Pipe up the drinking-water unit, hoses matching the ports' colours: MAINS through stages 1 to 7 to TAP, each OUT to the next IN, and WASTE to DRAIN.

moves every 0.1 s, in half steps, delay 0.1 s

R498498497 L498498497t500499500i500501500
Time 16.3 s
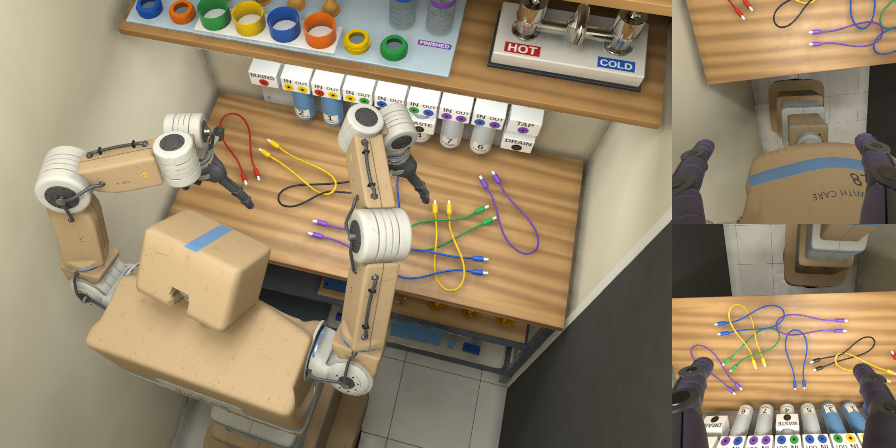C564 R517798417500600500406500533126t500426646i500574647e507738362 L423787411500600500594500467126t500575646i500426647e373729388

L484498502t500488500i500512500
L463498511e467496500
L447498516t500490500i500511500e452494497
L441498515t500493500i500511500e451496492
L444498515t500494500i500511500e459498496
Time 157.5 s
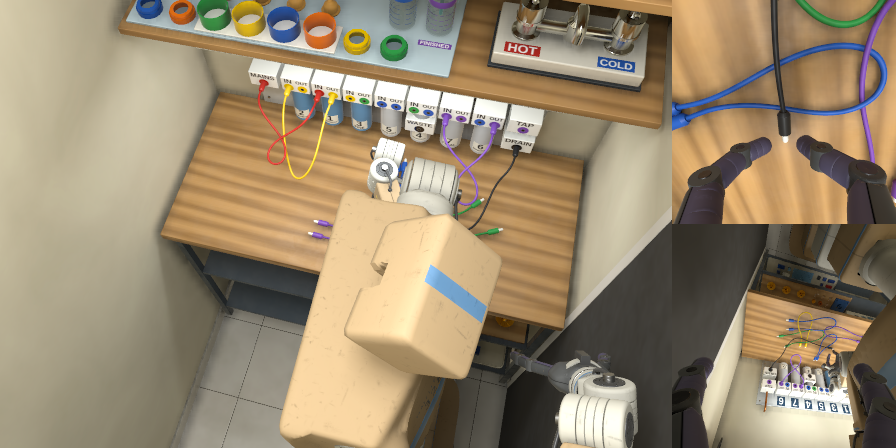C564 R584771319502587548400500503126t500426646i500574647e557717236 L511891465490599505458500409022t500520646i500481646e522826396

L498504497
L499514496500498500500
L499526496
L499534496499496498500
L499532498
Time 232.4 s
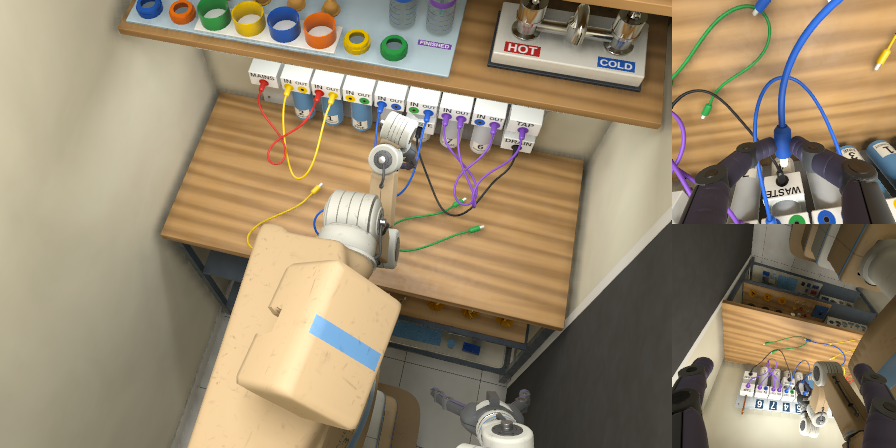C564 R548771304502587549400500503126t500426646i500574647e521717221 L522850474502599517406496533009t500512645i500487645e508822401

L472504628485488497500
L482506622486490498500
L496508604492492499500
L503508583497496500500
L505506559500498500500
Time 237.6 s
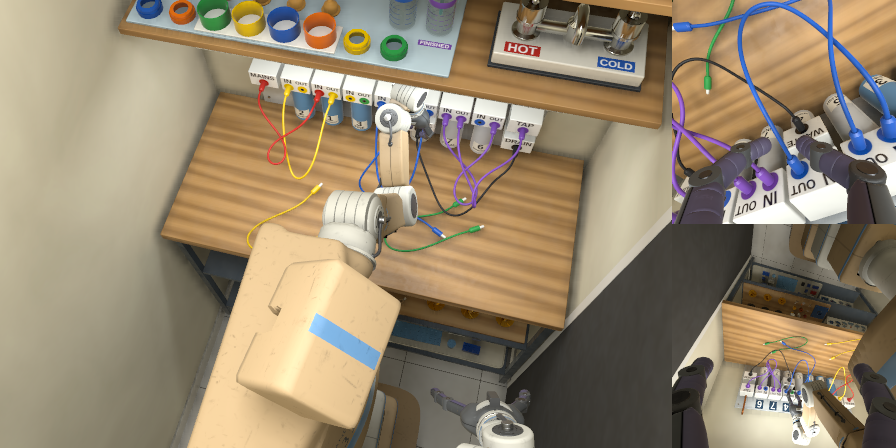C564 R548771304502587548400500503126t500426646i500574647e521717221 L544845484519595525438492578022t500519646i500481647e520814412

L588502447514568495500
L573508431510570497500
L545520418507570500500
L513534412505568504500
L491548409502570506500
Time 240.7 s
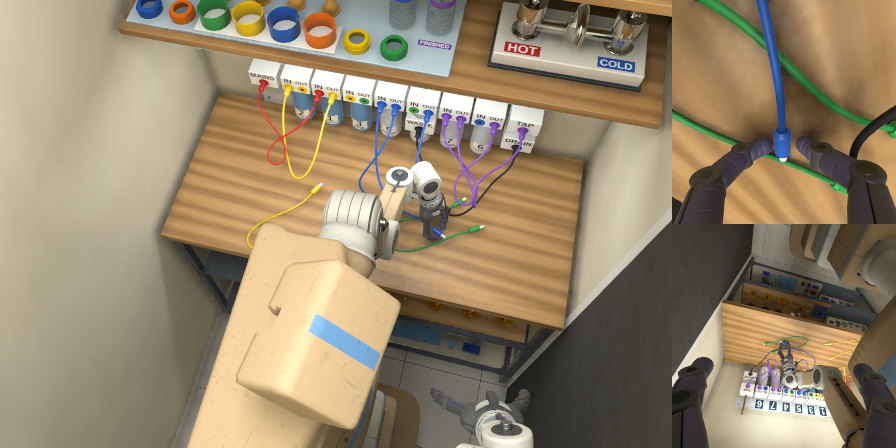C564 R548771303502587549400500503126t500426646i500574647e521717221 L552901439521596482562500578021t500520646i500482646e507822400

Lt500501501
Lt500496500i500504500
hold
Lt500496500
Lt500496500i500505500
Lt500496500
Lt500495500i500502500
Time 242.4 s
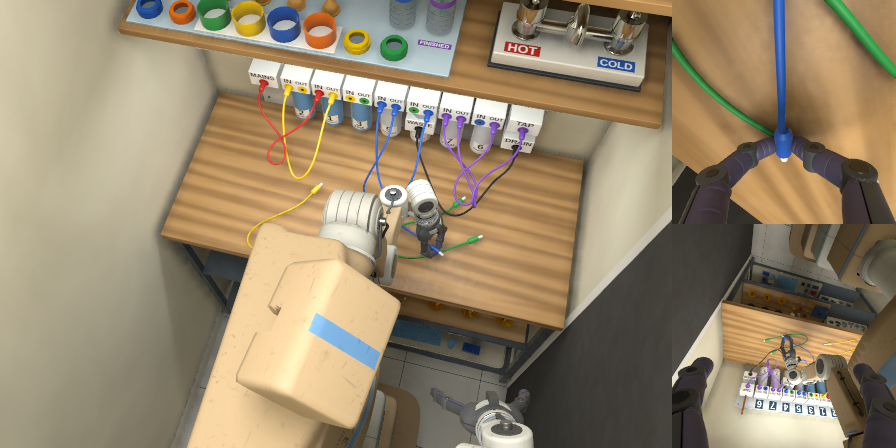C564 R548771303502587549400500503126t500426646i500574647e521717221 L549895423522596482558502581010t500514646i500487646e514824379

L507390512488454507500t500480490i500529484e635446472
L509388526496446498500t500478489i500532482
L509392526506440491500t500476487i500535479
L509398528509436486500
L514400535507434480500
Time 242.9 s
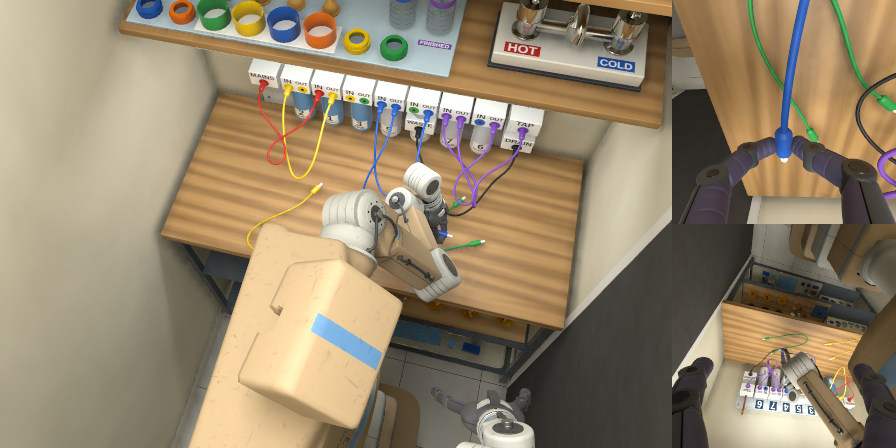C564 R548771304502588548400500503126t500426646i500574647e521717221 L552868427531595492516503599009t500513645i500487646e541810371

L520410545499434478500
L524420557489436479500
L528432569484436479500
L530442578485438484500t500479489i500532482
L534452587496446501500t500482492i500527486e461540545
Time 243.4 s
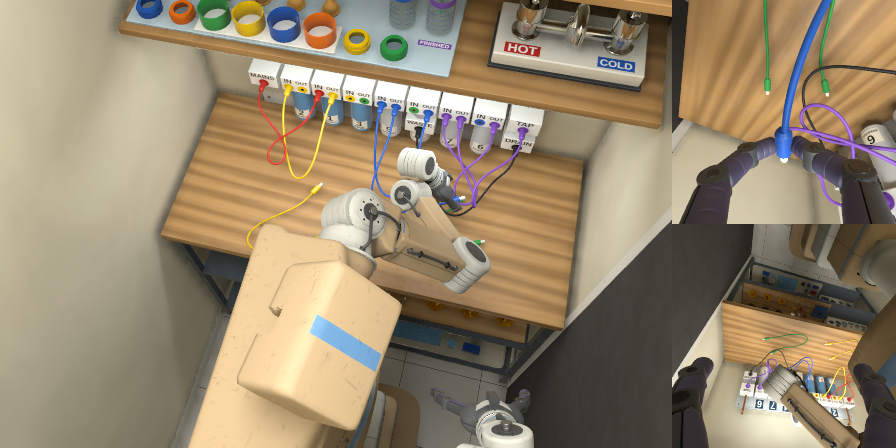C564 R548771304502587548400500503126t500426646i500574647e521717221 L559848442547588510459512590009t500513645i500487646e549803378

L541460592507454520500t500485493i500524488
L544472587519468538500t500482492i500527486
L544486584521476547500t500480490i500530483
L537504585513466530500t500477488i500533480
L530516585505450504500t500476487i500535479
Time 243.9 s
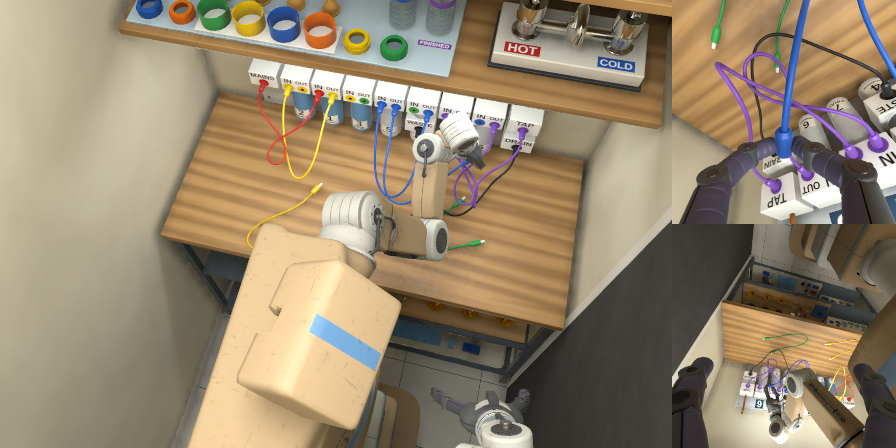C564 R548771304502587549400500503126t500426646i500574647e521717221 L570841467515593532431487571009t500513645i500487646e527814407

L524522575498440484500
L519524564493438478500
L516530553493450480500
L512536549495468486500
L508532537498484491500
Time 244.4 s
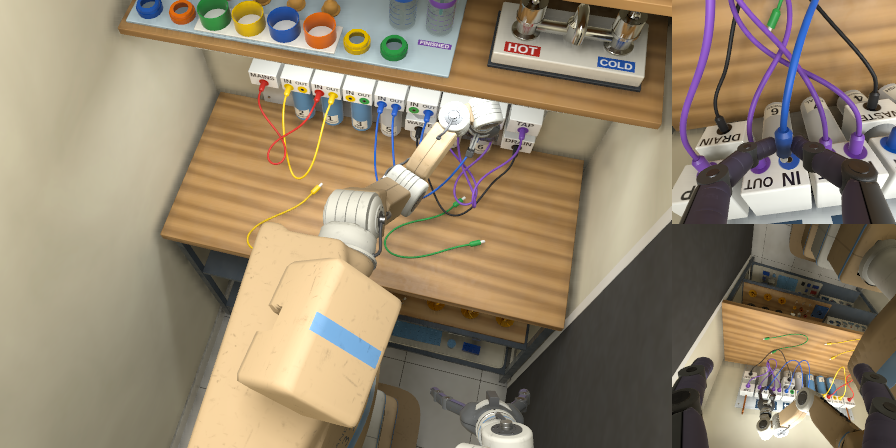C564 R548771303502587549400500503126t500426646i500574647e521717220 L576849484508594534405497530009t500513645i500487646e521805425

L503520523
L499508508
Lt500479489i500532482
Lt500485493i500524488
Lt500490496i500517493
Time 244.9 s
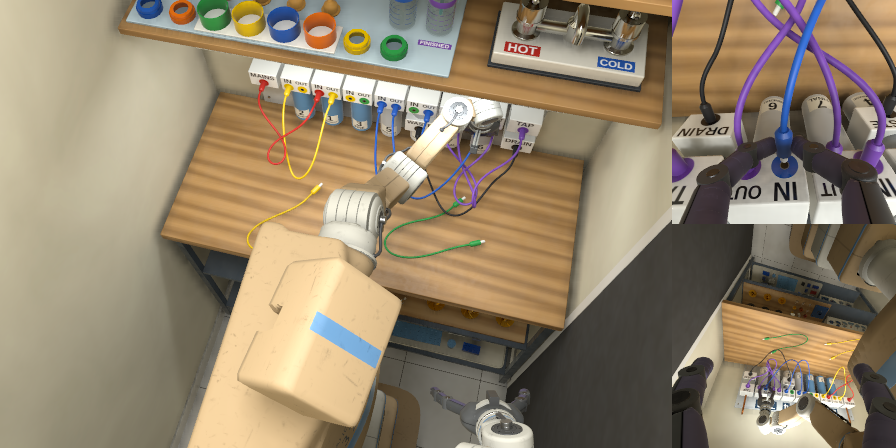C564 R548771304502587549400500503126t500426646i500574647e521717220 L577853489509594534403500526009t500513645i500487646e521803427

hold
hold
L500494503496496501500
L502492509491494502500t500483492i500524488
L501492512t500481491i500527486
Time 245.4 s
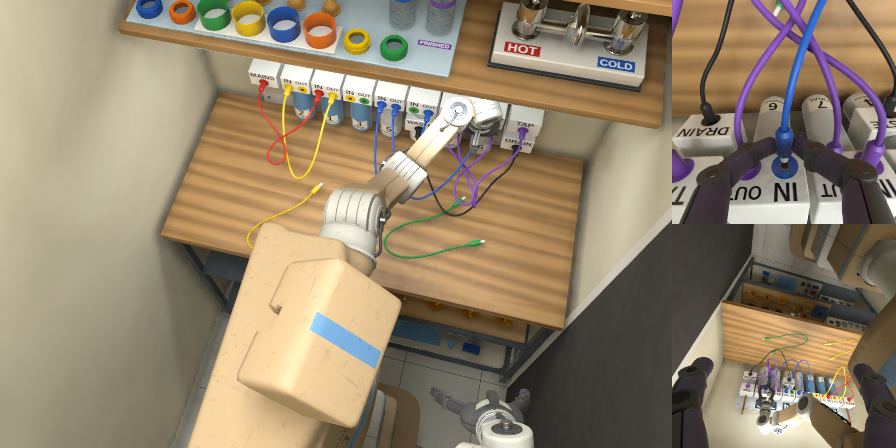C564 R548771304502587548400500503126t500426646i500574647e521717220 L577853490508594532403500525010t500514646i500487646e523801428

L499494511497498500500i500528485
L500494510t500481491
L501494512
L501494512
L502494516t500477488i500533481
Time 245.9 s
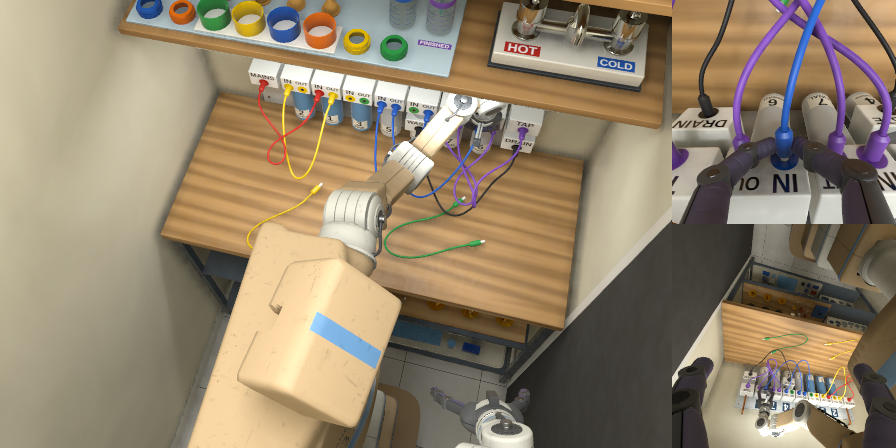C564 R548771303502587549400500503126t500426646i500574647e521717220 L578853493507595530403500524009t500514646i500487646e525796431

L503496518t500473485i500538476
L503494520t500470482i500542471
L504494525t500467478i500545465
L505494526t500464475i500549459
L504492522t500463474i500550457
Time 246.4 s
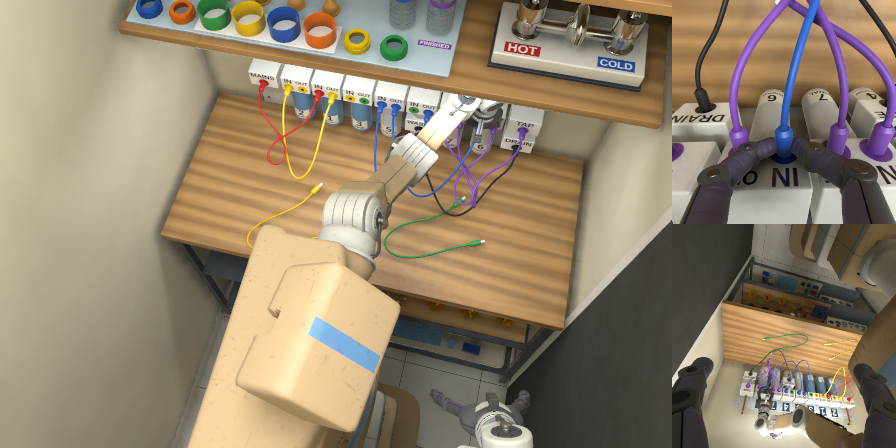C564 R548771303502587549400500503126t500426646i500574647e521717221 L579853495507595529403499524008t500513645i500488646e527791433

hold
L503492510
L498492501
L496494495
L496492491
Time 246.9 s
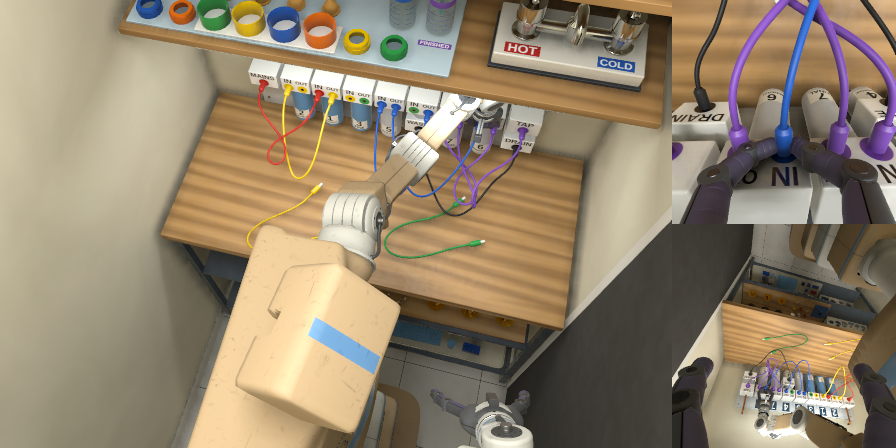C564 R548771304502587548400500503126t500426646i500574647e521717221 L579853495507595530403500524008t500512645i500488646e526794432

L496492491
hold
hold
hold
Lt500471482i500542470
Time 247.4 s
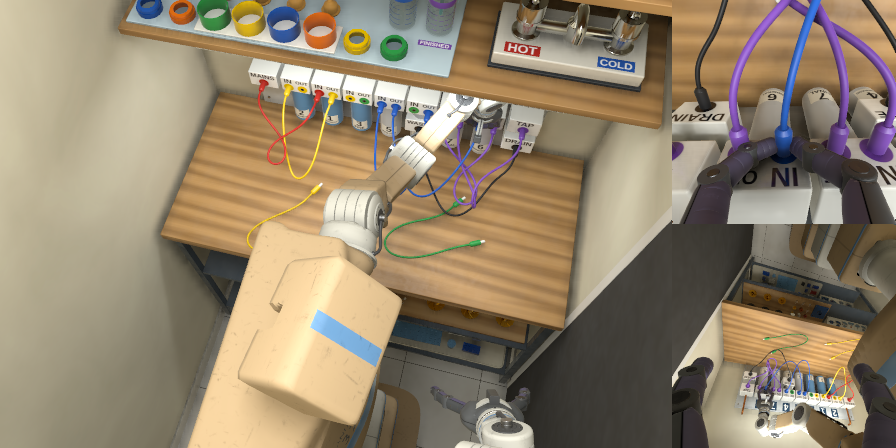C564 R548771304502587548400500503126t500426646i500574647e521717220 L579853495508595530403500523008t500512645i500488646e525795432

L495492494t500489495i500517493
L496492495t500501500i500499500
L496490495t500503500i500497500
L496482491t500504500i500496500
L494474479
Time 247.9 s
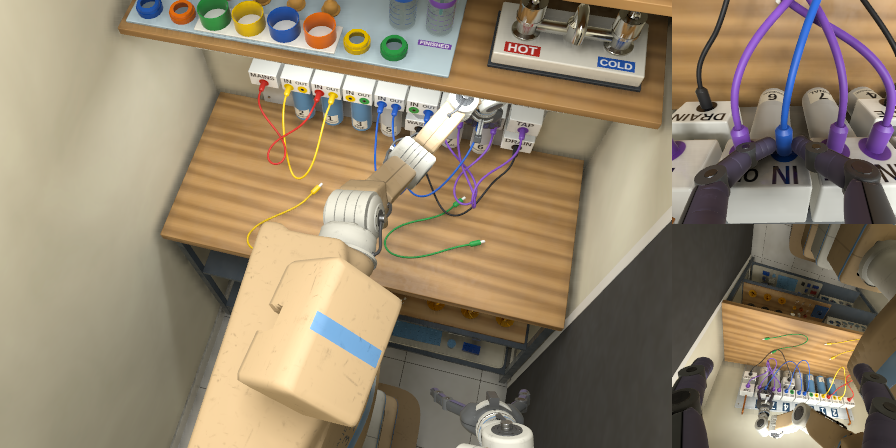C564 R548771303502587549400500503126t500426646i500574647e521717220 L579851494508595531403500524015t500516645i500485646e525795431

L488466451498506501500i500497500
L483460422497514502500t500502500i500498500
L485466395496520505500t500502501i500498500
L496480382495524506500
L504490374493530508500
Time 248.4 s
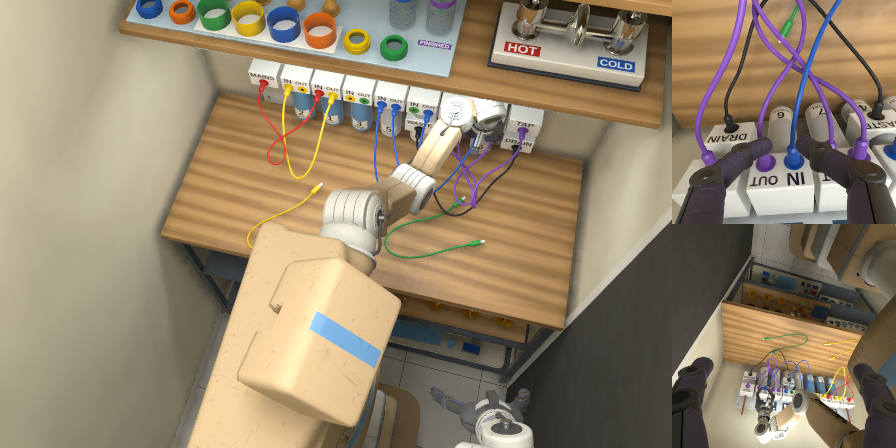C564 R548771303502587548400500503126t500426646i500574647e521717220 L577844471510596527408498538022t500520646i500481646e527808416

L511496376493534508500
L515502375493538508500
L516508377492540509500
L516516379493542508500e501520426
L514528381493542508500e483524432
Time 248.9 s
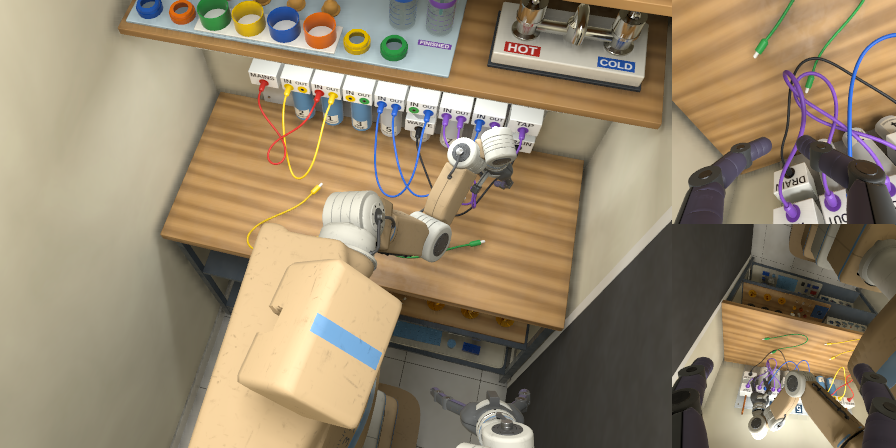C564 R548771304502587548400500503126t500426646i500574647e521717221 L581846442511598519424496565022t500520646i500481646e532815392

L507546391492542506500e472524443
L503564405492542503500e466520456
L494586424494540502500e456522476
L487600444494538502500
L480610465494536502500
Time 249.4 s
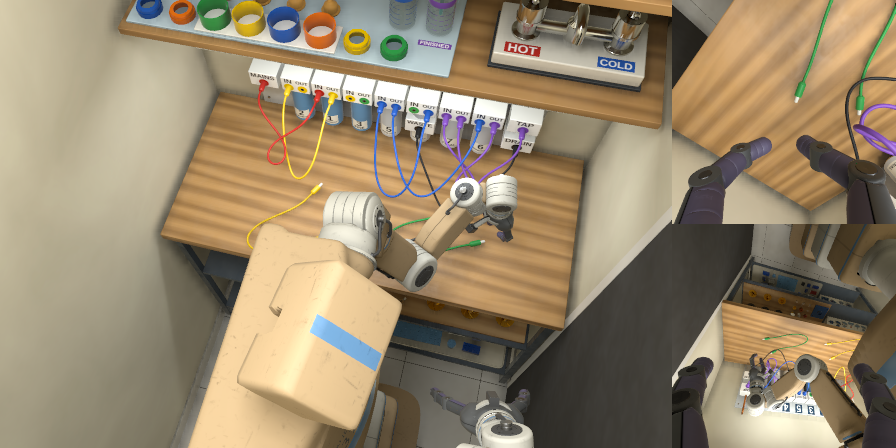C564 R548771304502587548400500503126t500426646i500574647e521717221 L582866419512599510453497588022t500520646i500481646e522822383

L477614483494534499500
L474614505494532499500
L475600529496526498500
L482574552496518498500
L492540562499510498500
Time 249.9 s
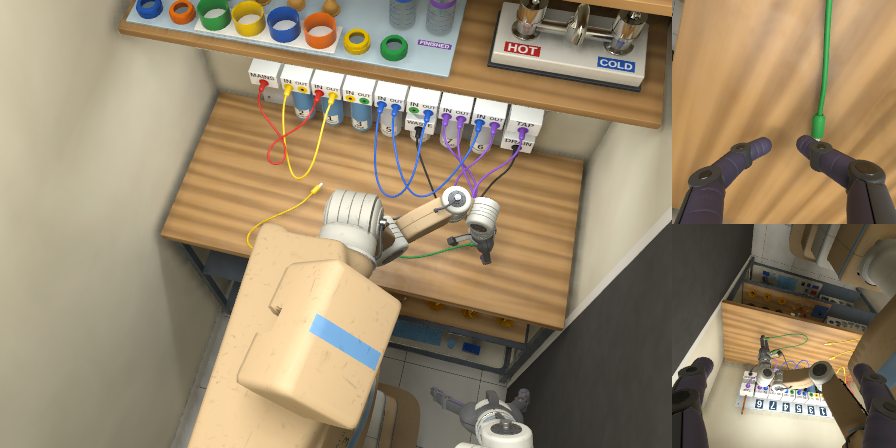C564 R548771304502587548400500503126t500426646i500574647e521717221 L577893422513599503477500597022t500520646i500481646e510822401

L500516553
L500502533
L499496516
hold
hold
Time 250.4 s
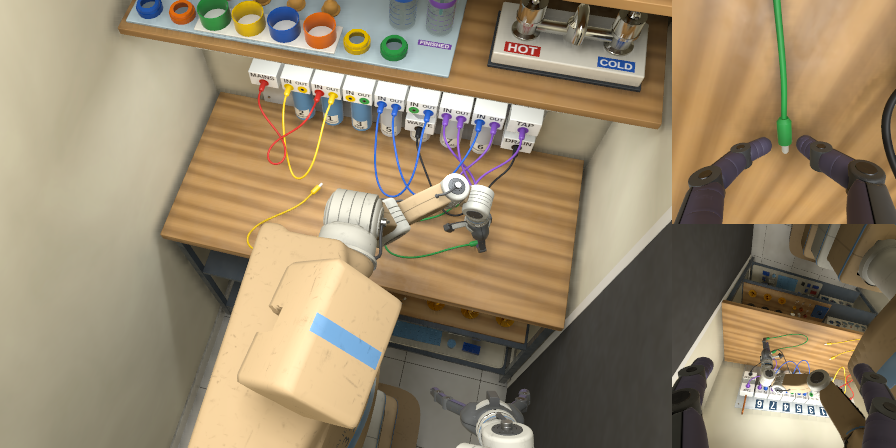C564 R548771304502587549400500503126t500426646i500574647e521717221 L577896430513599503479500598022t500520646i500481646e512819407

hold
L499498498
L499504498
L499512498
L499518498
L499518498
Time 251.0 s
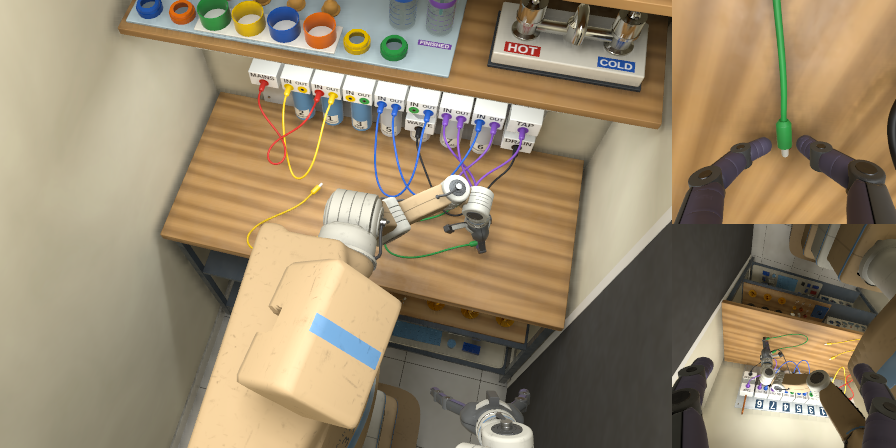C564 R548771304502587548400500503126t500426646i500574647e521717221 L577899430513599503479500598022t500520646i500481646e512819408

L497514500
L497508500
hold
Lt500501500
hold
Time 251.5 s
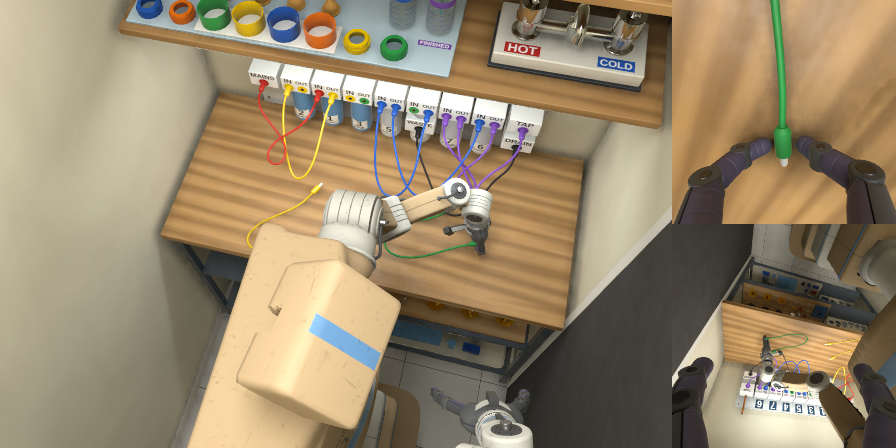C564 R548771304502587549400500503126t500426646i500574647e521717221 L577901431513599503479500598022t500519646i500481646e513818409

hold
Lt500496500i500504500
hold
hold
Lt500496500i500504500
Lt500496500i500504500
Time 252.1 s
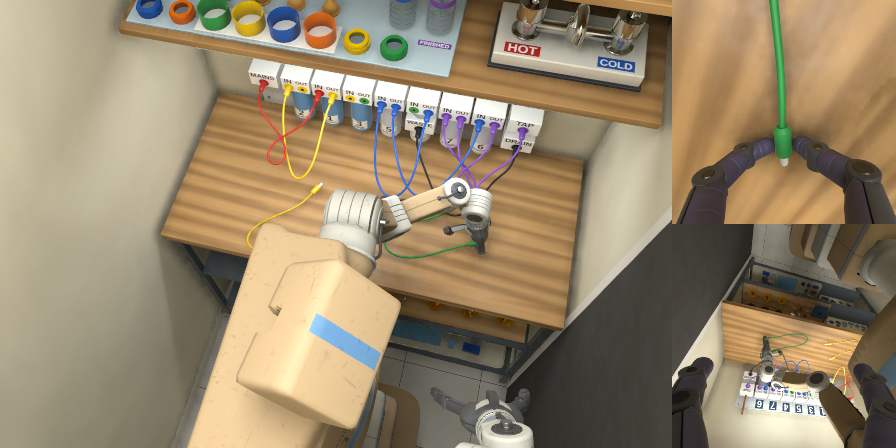C564 R548771304502587548400500503126t500426646i500574647e521717221 L577901431514599503478500598014t500515646i500485646e513818409

Lt500496500i500504500
Lt500496499i500506498
Lt500487494i500520491
Lt500478489i500532482
Lt500476487i500534480
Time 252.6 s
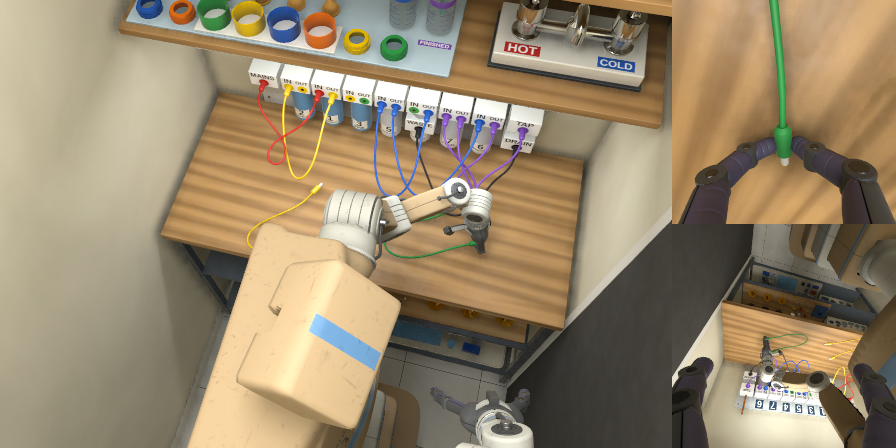C564 R548771304502587548400500503126t500426646i500574647e521717221 L577901431513599503479500598009t500513645i500487646e513818409

L496490495i500534480
L496474495
L487450493497492500500
L469426489494478502500e490520455
L447416490492464503500e503526422
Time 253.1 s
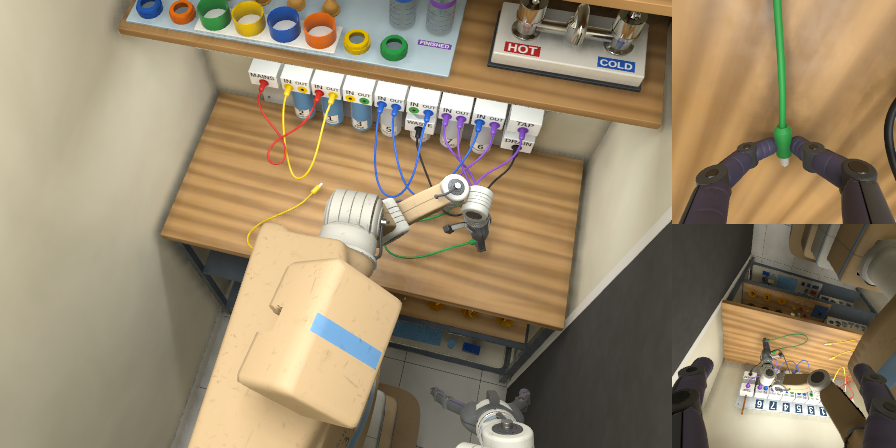C564 R548771304502587548400500503126t500426646i500574647e521717221 L575892429513599502472502596009t500512645i500487646e510821404

L429420496491450504500e528522395
L414430503490440503500e545510378
L406442506488434497500
L403454509488432494500
L406464512489432499500
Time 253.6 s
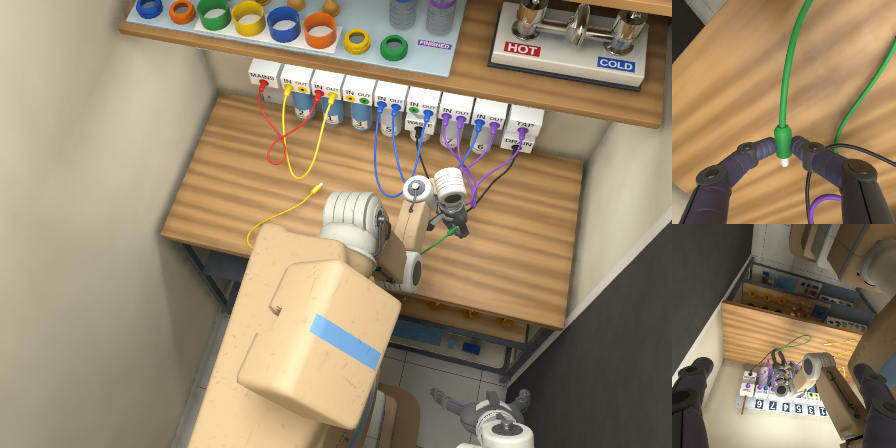C564 R548771303502587548400500503126t500426646i500574647e521717221 L554876431516599499428512568009t500512645i500487646e521822376

L408470515490430503500
L411476518492428506500
L413480521496426508500
L416484522497426510500
L414488523500428513500e473512508
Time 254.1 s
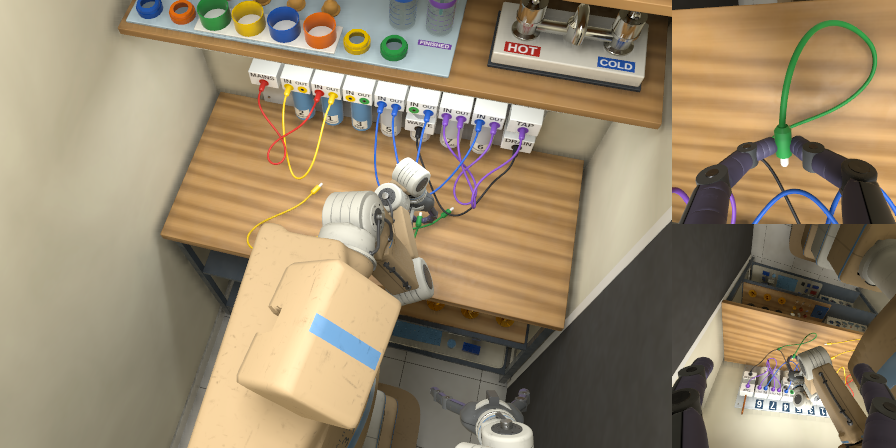C564 R548771304502587548400500503126t500426646i500574647e521717221 L530870436511599503401511504009t500512645i500487646e522821373

L411490525502430516500
L408492528507432520500
L406494529509436521500
L402496530508440517500
L400496534508442507500
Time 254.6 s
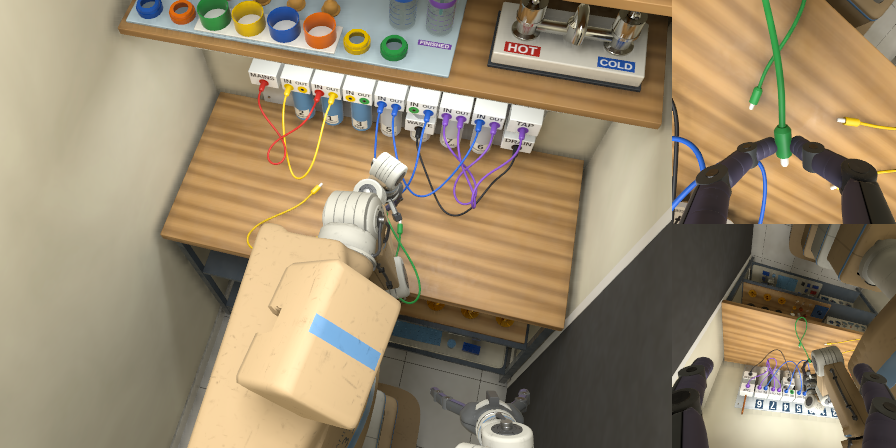C564 R548771304502587549400500503126t500426646i500574647e521717221 L508870443492599509412498452009t500512645i500487646e509825377

L404496533507450500500
L416496529506466498500
L437498520503482500500
L457496513
L475496504500498500500e501498512
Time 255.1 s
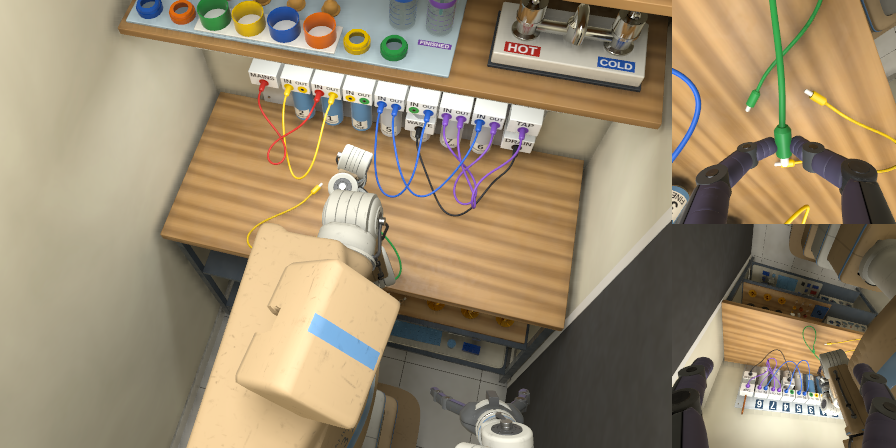C564 R548771304502587549400500503126t500426646i500574647e521717221 L489870450490599510429500430009t500512645i500487646e503826382

L488496501e506498508
hold
hold
hold
L494482499
L492464503503502500500
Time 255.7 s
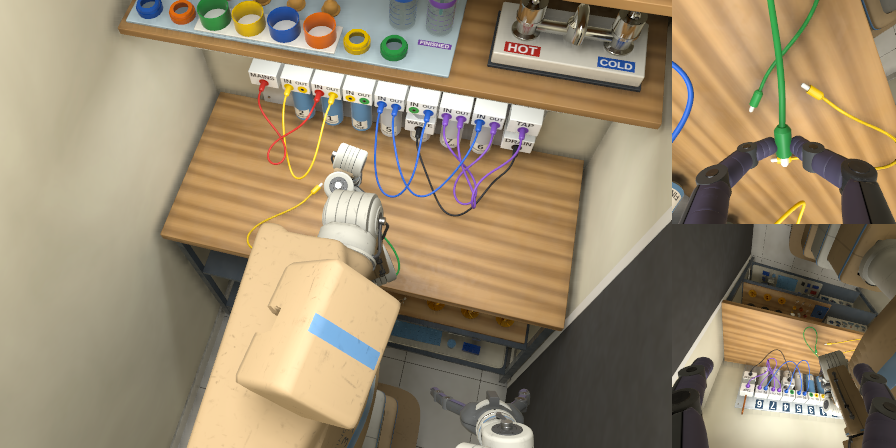C564 R548771304502587548400500503126t500426646i500574647e521717221 L487868451490599510429500430009t500512645i500487646e505826384

L496434508508510501500e522496509
L507410510517518502500
L533402507525528503500
L560406507530536502500
L588430506530542500500
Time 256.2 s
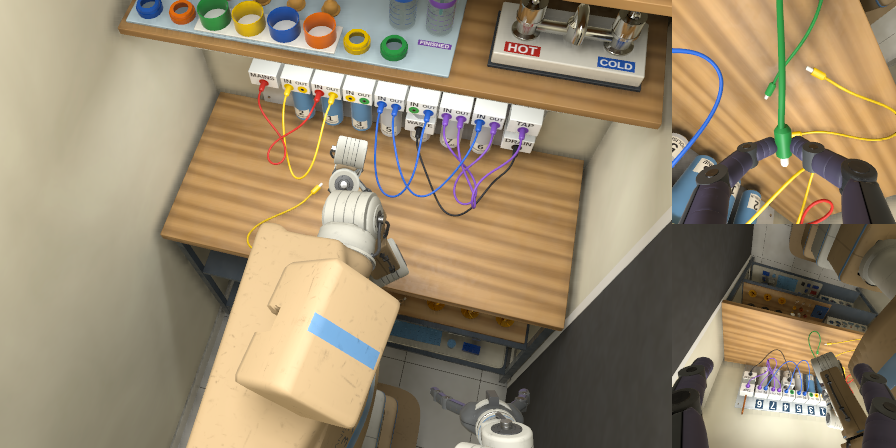C564 R548771304502587548400500503126t500426646i500574647e521717221 L492850453491596526419508442009t500512645i500487646e515824383

L603456509524546499500
L613476519516550498500e529490485
L614488531507552500500e525490516
L607498551495550504500e521490557
L594506569487548510500
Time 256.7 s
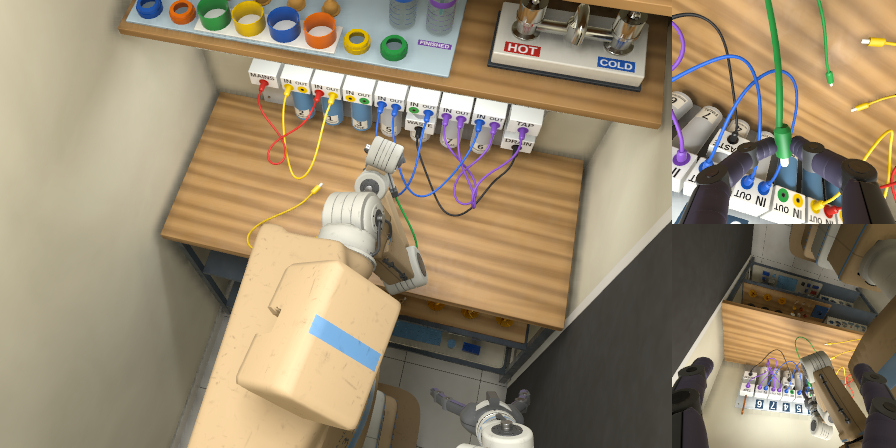C564 R548771303502587549400500503126t500426646i500574647e521717221 L523842461506592539402513486009t500512645i500487646e522821385

L567514594478548514500
L537522608472544516500
L516526619469538516500
L502528614470532513500
L499526597479522509500
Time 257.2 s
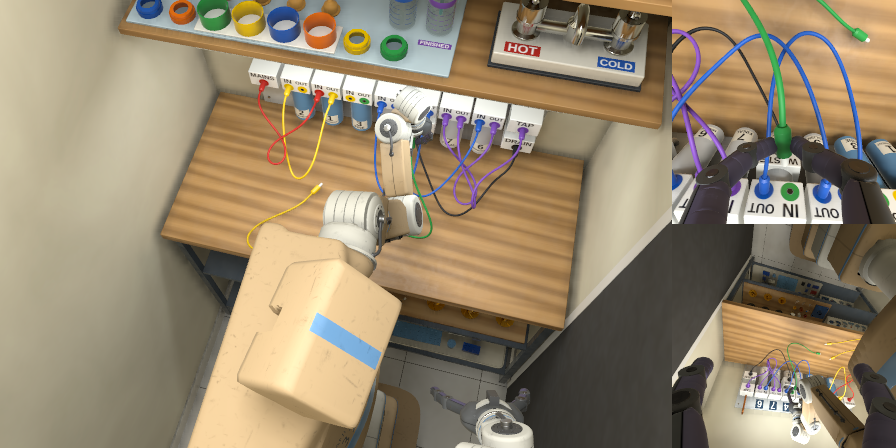C564 R548771304502587549400500503126t500426646i500574647e521717220 L533849488503599513402500521009t500512645i500487646e516810421

L499522574490512503500
L499516548
L499508531
L498504514
hold
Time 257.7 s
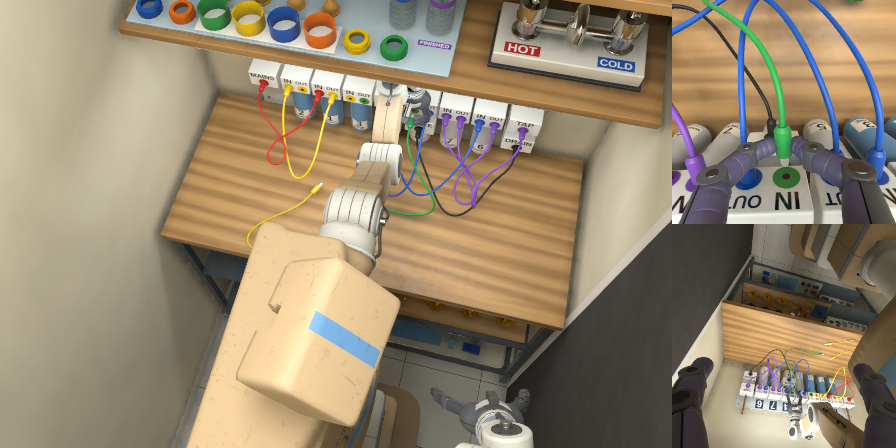C564 R548771303502587549400500503126t500426646i500574647e521718220 L534853501502600508404500526009t500512645i500487646e509799435

hold
hold
hold
hold
L498494504498504501500t500473484i500539474
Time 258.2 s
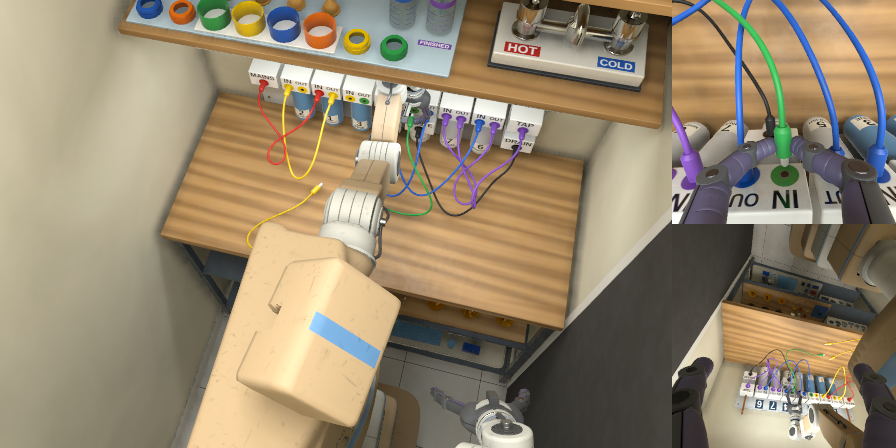C564 R548771304502587548400500503126t500426646i500574647e521717220 L534853501502600508403500526009t500512645i500487646e509799435

L500492510496506501500t500465476i500549460
L501492514t500464475i500550458
L500494513i500550457
L501494512500500500500t500464475
L501494512
